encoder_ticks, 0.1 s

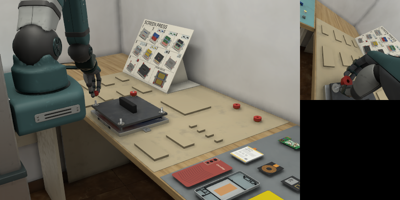R joints -48 32 143 -38 0, 329 319 96, 8 9 -99, 67 73 12, 21, tips 15 28 124, 24 64 125, 6 65 125. Torso joints 689. Base. Camera -175 -924 568, 48 80 -36, 85 -53 -3
1505,2410,3674,1610,2049,21,15,28,124,24,64,125,6,65,125,689,0,0,2048

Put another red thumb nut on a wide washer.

1504,2442,3661,1599,2048,6,16,40,122,23,60,124,6,58,123,689,0,0,2048
